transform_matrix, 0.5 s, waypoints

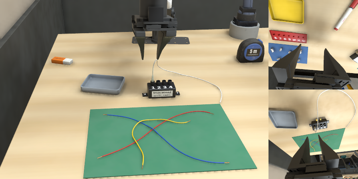R 431 -336 104, 19 0 -98, -11 99 -2, 32. L 399 296 118, -3 -2 -100, -3 100 -2, 75. Camera 1091 -337 386, -87 -5 -49, -5 100 -1
right matrix: -0.976 -0.111 0.187 0.431 -0.113 0.994 0.003 -0.336 -0.186 -0.018 -0.982 0.104; gripper: 0.032
left matrix: -0.999 -0.028 -0.025 0.399 -0.028 0.999 -0.018 0.296 0.026 -0.018 -1.000 0.118; gripper: 0.075

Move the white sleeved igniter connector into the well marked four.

right matrix: -0.956 -0.123 0.268 0.432 -0.119 0.992 0.030 -0.329 -0.270 -0.003 -0.963 0.049; gripper: 0.020
